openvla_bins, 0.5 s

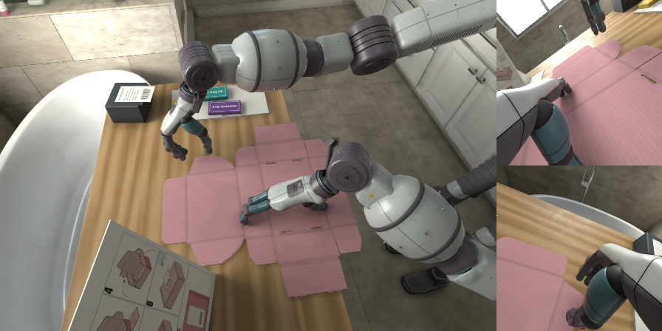R -151 -41 850, 32 66 68, -94 16 29, 60, tips 22 18 153, 30 98 155, 6 98 155. L 94 129 806, 2 59 81, 99 -11 6, 119, tips 22 45 129, 30 -160 131, 6 -163 130. Base. Camera 723, -2 -59 -81

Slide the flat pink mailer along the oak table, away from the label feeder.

128 128 128 128 128 128 129 128 128 128 128 128 128 128 128 128 130 128 128 128 128 128 255 128 127 129 128 128 127 129 130 129 128 128 128
